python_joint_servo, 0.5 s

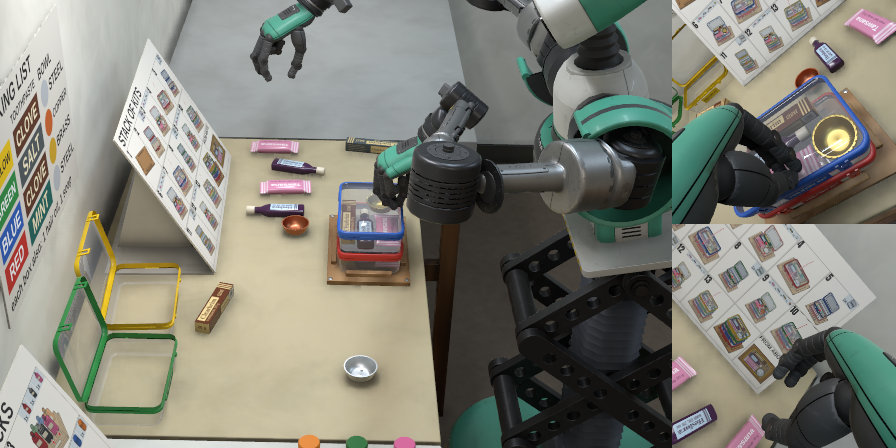R joints 116 73 -97 94 93 -56 3, 595 -345 203, 8 3 -100, 94 33 8, 34, tips 15 23 124, 24 72 125, 7 72 125, -10 40 66, -21 39 59. L joints 108 25 -97 132 57 -92 107, 375 -22 108, -2 -2 -100, -100 2 2, 0, tips 15 -43 124, 23 -52 126, 6 -51 125, -10 -41 61, -21 -40 55. Torso joints 199. Base. Camera 488 1582 1075, 0 -84 -54, -100 0 1
right.servo_j([2.022, 1.266, -1.686, 1.641, 1.631, -0.980, 0.044])
right.gripper.move(0.034)
right.move_thumb(0.015, 0.023, 0.124)
right.move_index(0.024, 0.072, 0.125)
right.move_middle(0.007, 0.072, 0.125)
right.move_ring(-0.010, 0.040, 0.066)
right.move_little(-0.021, 0.039, 0.059)
left.servo_j([1.878, 0.443, -1.691, 2.305, 1.001, -1.607, 1.874])
left.gripper.move(0.000)
left.move_thumb(0.015, -0.043, 0.124)
left.move_index(0.023, -0.052, 0.126)
left.move_middle(0.006, -0.051, 0.125)
left.move_ring(-0.010, -0.041, 0.061)
left.move_little(-0.021, -0.040, 0.055)
torso.move(0.199)
base.move(0.000, 0.000, 0.000)

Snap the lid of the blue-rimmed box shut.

right.servo_j([2.022, 1.265, -1.685, 1.640, 1.631, -0.980, 0.044])
right.move_middle(0.007, 0.071, 0.125)
right.move_ring(-0.010, 0.041, 0.066)
left.servo_j([1.874, 0.445, -1.696, 2.306, 0.995, -1.604, 1.874])
left.move_thumb(0.017, -0.057, 0.119)
left.move_index(0.022, -0.045, 0.122)
left.move_middle(0.005, -0.045, 0.122)
left.move_ring(-0.010, -0.041, 0.057)
left.move_little(-0.021, -0.041, 0.053)
